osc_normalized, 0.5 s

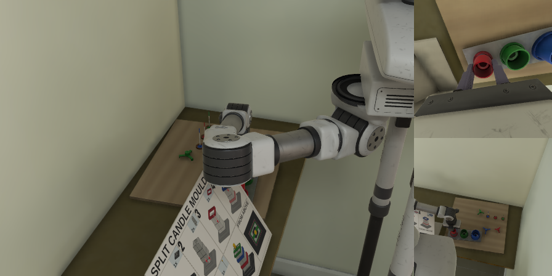R 527 -105 70, 0 0 -100, -7 -100 0, 40. Base. Camera 392 994 988, 16 -81 -57, -98 -17 -4

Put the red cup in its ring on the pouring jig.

[-0.021, 0.006, -0.020, -0.015, -0.002, -0.001, 0.37, 0.000, 0.000, 0.000]
